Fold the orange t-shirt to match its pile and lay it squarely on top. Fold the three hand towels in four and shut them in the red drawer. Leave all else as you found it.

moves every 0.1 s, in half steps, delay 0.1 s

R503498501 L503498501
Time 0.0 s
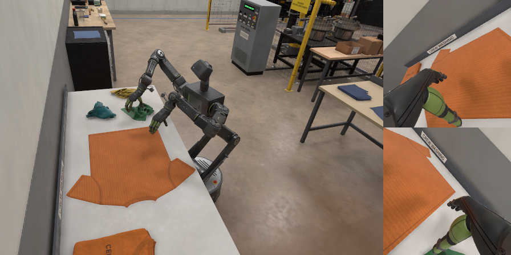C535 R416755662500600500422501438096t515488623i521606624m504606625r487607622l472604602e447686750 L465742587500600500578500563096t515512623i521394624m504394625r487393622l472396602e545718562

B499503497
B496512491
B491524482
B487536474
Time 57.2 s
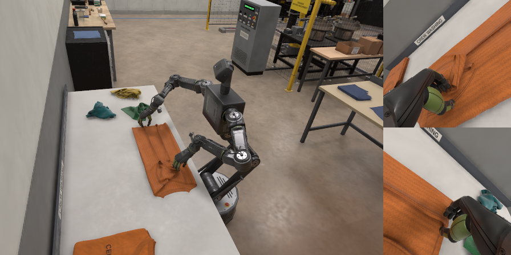C535 R434786654500600500406500466029t515525625i521569626m504569625r488570622l472572609e485728734 L503784546500600500594500534030t515475625i521431626m504431625r487430622l472428609e583725502

R523496507 L508492503i500496500m500496500r500496500l500496500
R525492507t500494500i500505500m500506500r500505500l500506500 L505486502t500506500i500495500m500494500r500495500l500494500
R523486507i500504500r500504500l500504500 L503480501m500496500r500496500l500496500
R521474508t500494500i500505500m500505500r500505500l500505500 L502468499t500505500i500495500m500495500r500495500l500495500
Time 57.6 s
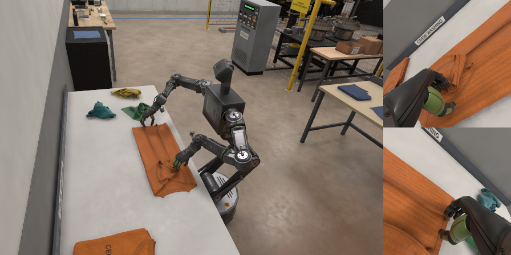C535 R439786656500600500406500466041t515519625i521575626m504575625r488576622l472578609e487728737 L504782547500600500594500534042t515482625i521425626m504424625r487424622l472422609e583724502

R518458507i500504500m500504500r500504500 L500456500t500504500i500496500r500496500
R516442506t500495500i500505500m500505500r500505500l500504500 L492442497t500505500i500495500m500495500r500495500l500495500
R515432504t500496500i500504500m500504500r500504500l500504500e503472507 L482434495t500504500i500496500r500496500
R510428502t500495500i500505500m500504500r500504500l500504500e500468504 L470428491t500505500i500495500m500495500r500495500l501496500
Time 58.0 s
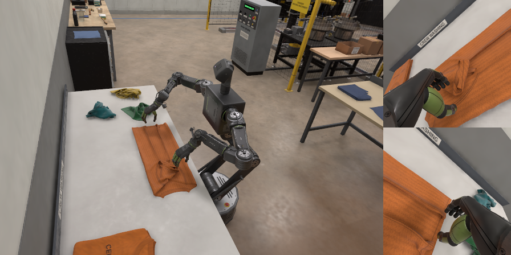C535 R442778657499600500406500466051t515514625i521580626m504580625r488580622l472582609e489725739 L503774546500600500594500534051t515486625i521420626m504420626r487420622l472417609e583722502

R503432501i500503500r500503500l500503500 L461432486m500497500r500497500
R502438499 L459438485498500501500
R502450499 L461450486e470480500
R502472499 L477472493
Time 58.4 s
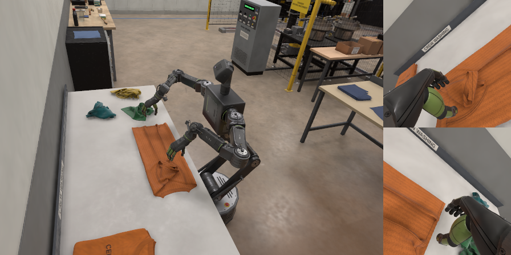C535 R443762657499600500406500466060t515509625i521584626m504584625r488585622l472587609e488719740 L494758543500600500594500534060t514491625i521416626m504416625r487415622l473413609e577719502

L492490497
R503496501
hold
Re501488502 Lr500502500l500502500e503490501
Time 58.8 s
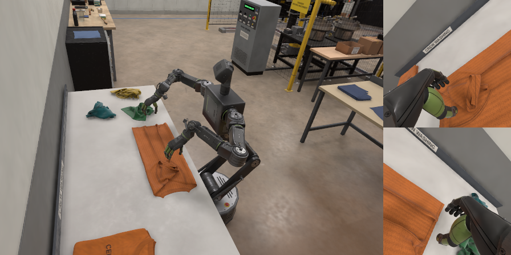C535 R443760657500600500406500466060t515509625i521584626m504584625r488585622l472587609e488718740 L492756542500600500594500534060t514491625i521416626m504416625r487415622l473413609e575717502

L496504500t501496500i500502500m500502500
L484514498i500504500m500505500r500505500l499503500
L474526496i500504500m500505500r500505500l499504500
L468528497t500496500i500510500m500505500r500505500l500504500
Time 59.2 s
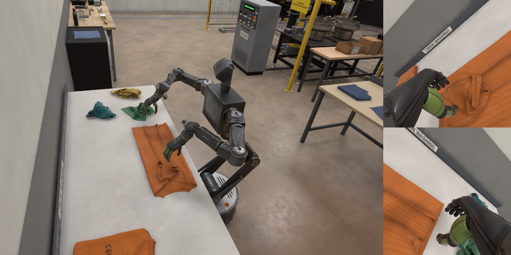C535 R443760657500600500406500466060t515509625i521584626m504584625r488585622l472587609e488717740 L490758542500600500594500534056t515488625i521417626m504418626r487418622l473416610e574716502

L466530497t500496500i500505500m500505500r500505500l500504500
L466532497t500491500i500506500m500506500r500505500l500509500
L467532499t500490500i500506500m500505500r500505500l500509500
L467532499t500489500i500506500m500505500r500505500l500508500
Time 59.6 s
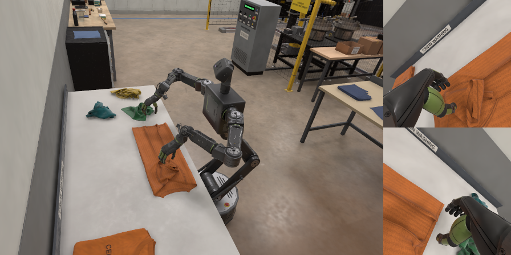C535 R443760657500600500406500466060t515509625i521584626m504584625r488585622l472587609e488717740 L482766541500600500594500534040t515481625i521426626m504426626r487425622l472425610e568719503

L467534499t500495500i500506500m500505500r500505500
L465534500t500495500i500506500m500505500r500505500l500505500
L465534500t500495500i500506500m500506500r500505500l500505500
L465534500t500495500i500507500m500506500r500505500l500506500
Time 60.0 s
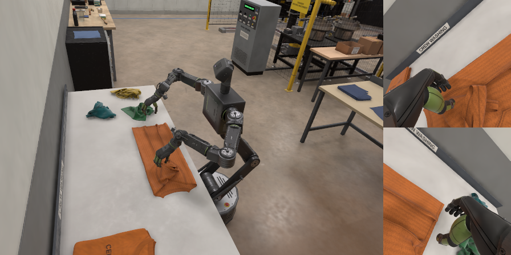C535 R443760657500600500406500466060t515509625i521584626m504584625r488585622l472587609e488717740 L475772541500600500594500534027t515474625i521433626m504431626r487431622l472431610e562723505

L469536503t500495500m500506500r500505500
L472536506t500496500i500504500m500506500r500505500l500503500e473512512
L482536514t500496499i500503499m500501500r500505500
L496536521t500491497i499505498m500502499
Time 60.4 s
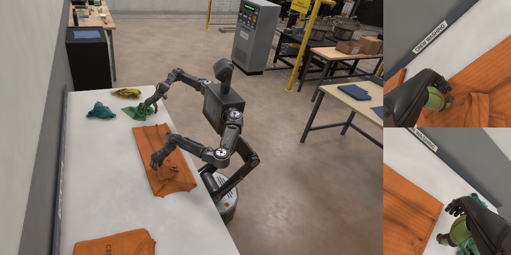C535 R443760657500600500406500466060t515509625i521584626m504584625r488585622l472587609e488717740 L467781541500600500594500534012t515467625i521440626m504439626r487438622l472437610e556726507

L509530531t499500500i499500500m500501500
L517516538i500499501
L521506543m500501500
L524502544t500501500
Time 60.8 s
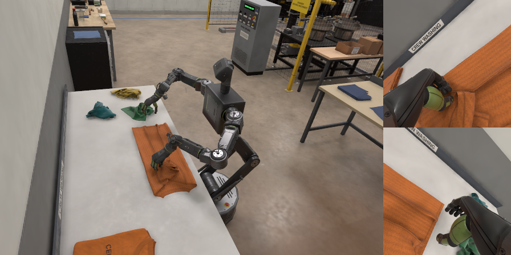C535 R443760657500600500406500466060t515509625i521584626m504584625r488585622l472587609e488717740 L469787548500600500594500534009t515465624i521441626m504440626r487440622l472438610e553730509

L525500546
L525500546
L525498548
L525498546e482502508
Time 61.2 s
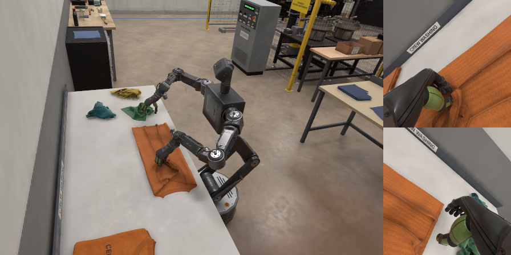C535 R443760657500600500406500466060t515509625i521584626m504584625r488585622l472587609e488717740 L473788558500600500594501534009t515465624i521441626m504441625r487440622l472438610e550732511

L525500546
L526498543
L526498543
L525496542
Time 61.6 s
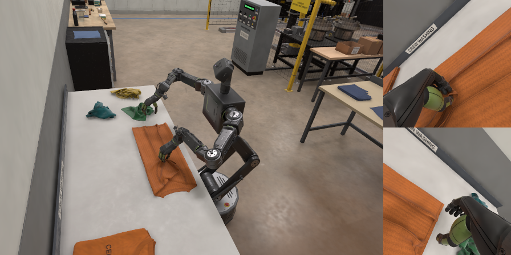C535 R443760657500600500406500466060t515509625i521584626m504584625r488585622l472587609e488717740 L478788568499600500594501534009t515465624i521441626m504441625r487440622l472438610e546734513

L527488541
L526478539t500502500i500498499m500498500r500498500l500499500
L518470531
L512468523t500504500i500496500m500496500r500496500l500496500
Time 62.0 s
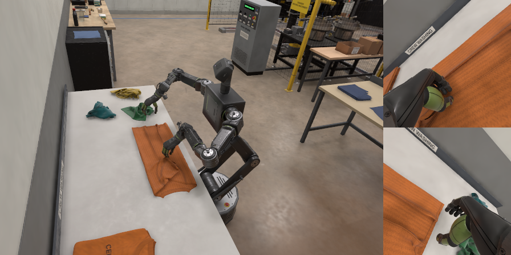C535 R443760657500600500406500466060t515509625i521584626m504584625r488585622l472587609e488717740 L483785577499600500594501534011t515466624i521441625m504440625r487439622l472437610e542735516

L511464519
L509458516t500505500i500495500m500496500r500496500l500495500e480478509
L508454514r500497500e480474509
L506448513t500505500i500495500m500496500r500495500l500496500e481472506
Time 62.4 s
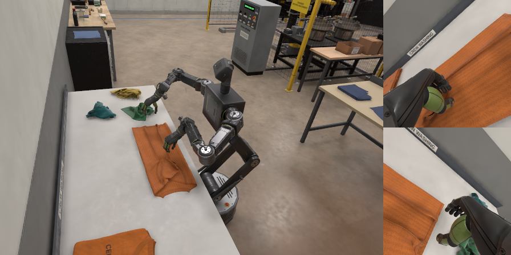C535 R443760657500600500406500466060t515509625i521584626m504584625r488585622l472587609e488717740 L485777581499600500594501534020t515471624i521436625m504435625r487435622l472433610e537733518

L505444511m500497500r500497500
L503444507t500503500i500497500m500497500r500497500l500497500
L503452503m500498500
L503464501
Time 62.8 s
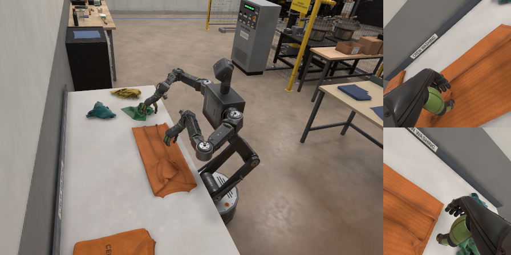C535 R443760658500600500406500466060t515509625i521584626m504584625r488585622l472587609e488717740 L485765584499600500594501534028t514475624i521431625m504432625r487431622l472429610e534727520

L502480499
L502492499
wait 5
L504500498
hold
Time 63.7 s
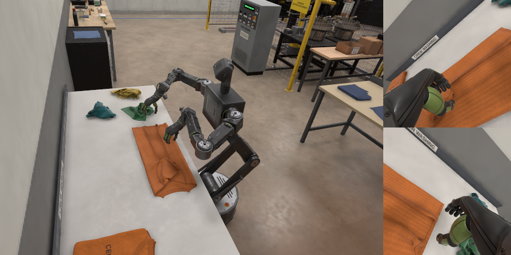C535 R443760657500600500406500466060t515509625i521584626m504584625r488585622l472587609e488717740 L485762584500600500594500534029t514475624i521431625m504431625r487430622l472428610e533724520

hold
hold
B500498501
B498494505
B496487510
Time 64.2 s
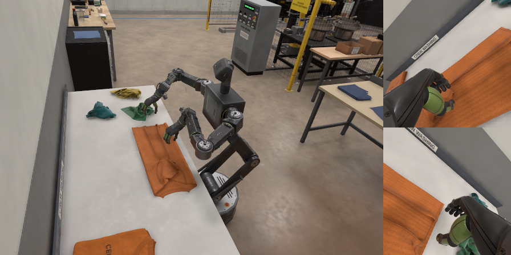C535 R443760657500600500406500466060t515509625i521584626m504584625r488585622l472587609e488717740 L485762584500600500594500534029t514475624i521431625m504431625r487430622l472428610e533725520

B494479515
B493471520
B491465524
B490459529
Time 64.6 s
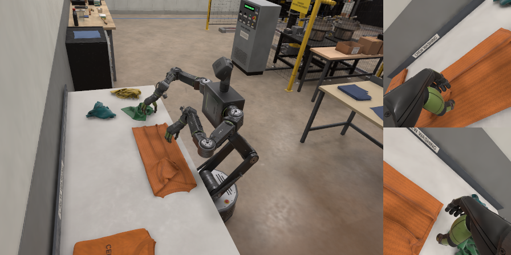C535 R442760660499600501407500462060t515509625i521584626m504584625r488585622l472587609e483717745 L487762588500600500592500538029t514475624i521431625m504431625r487430622l472428610e537725527

B489453533
B488448537
B486444539
B486441541
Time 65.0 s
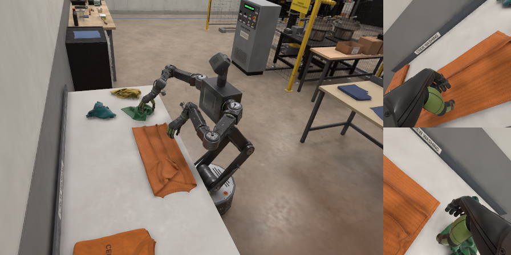C535 R437760667500600500412500453060t515509625i521584626m504584625r488585622l472587609e470717756 L489762600500600500588500547029t514475624i521431625m504431625r487430622l472428610e545725544

B485438544
B485436545
B485436545
B485435546
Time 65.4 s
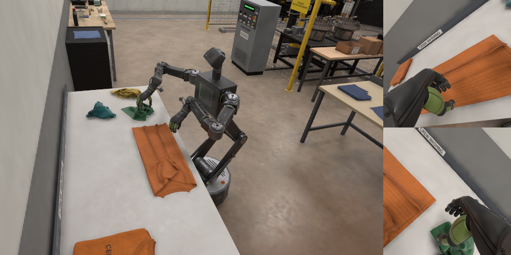C535 R432760676500600500417500444060t515509625i521584626m504584625r488585622l472587609e452717768 L491762615500600500583500556029t514475624i521431625m504431625r487430622l472428610e554725568

B485435546
B486437544
B486440542
B487443540
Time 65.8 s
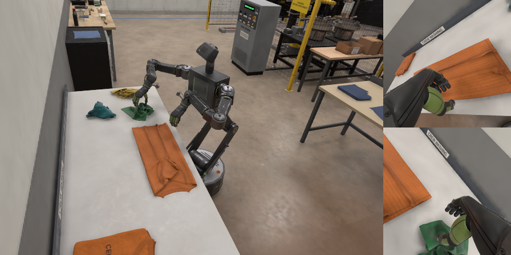C535 R422760686500600500427500432060t515509625i521584626m504584625r488585622l472587609e431717779 L490762635500600500573500568029t514475624i521431625m504431625r487430622l472428610e559725595

B488447538
B488452535
B489457531
B491463526
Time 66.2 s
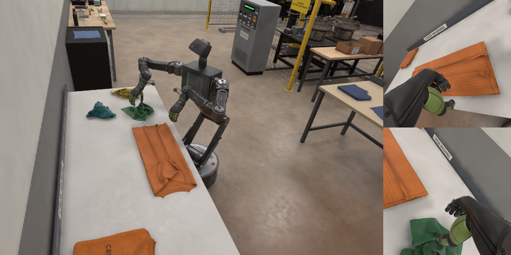C535 R414760691500600500435500424060t515509625i521584626m504584625r488585622l472587609e412717785 L487762649500600500564500576029t514475624i521431625m504431625r487430622l472428610e561725617

L504498498 B492469522
B493476517
B495483512
B498490507
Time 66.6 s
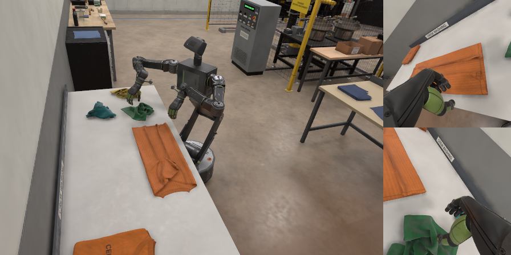C535 R409760695500600500441500419060t515509625i521584626m504584625r488585622l472587609e400717788 L485762657500600500559500581029t514475624i521431625m504431625r487430622l472428610e561725630

hold
hold
hold
hold
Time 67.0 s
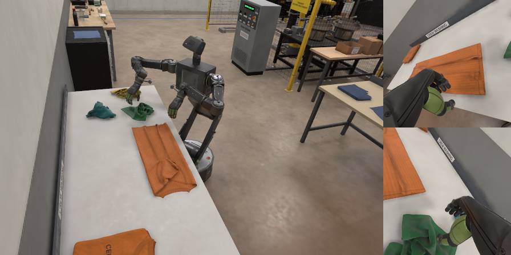C535 R408760695500600500442500419060t515509625i521584626m504584625r488585622l472587609e398717788 L485762658500600500558500581029t514475624i521431625m504431625r487430622l472428610e560725633

hold
hold
hold
hold
